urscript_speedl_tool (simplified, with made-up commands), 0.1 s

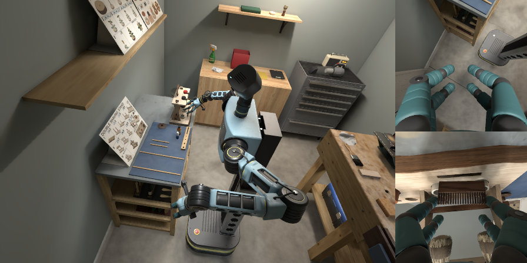R 27 1061 1447, -75 66 4, -12 -8 -99, 75, tips 18 -44 131, 19 47 131, -19 40 131, -19 -41 131. L 23 814 415, -22 93 28, 92 10 39, 21, tips 19 18 131, 19 -19 131, -19 -19 131, -19 18 131. Base. Camera 1155, 7 67 74, 99 -11 0

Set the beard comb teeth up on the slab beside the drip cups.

right: speedl(in_tool([0.022, -0.004, 0.013, 0.03, 0.00, 0.02]), a=5)
right: rq_move(117)
right: set_thumb([0.000, 0.000, 0.000])
right: set_index([0.000, 0.000, 0.000])
right: set_middle([0.000, 0.000, 0.000])
right: set_ring([0.000, 0.000, 0.000])
left: speedl(in_tool([0.000, 0.000, 0.000, 0.00, 0.00, 0.00]), a=5)
left: rq_move(207)
left: set_thumb([0.000, 0.000, 0.000])
left: set_index([0.000, 0.000, 0.000])
left: set_middle([0.000, 0.000, 0.000])
left: set_ring([0.000, 0.000, 0.000])
set_base([0.000, 0.000, 0.00])
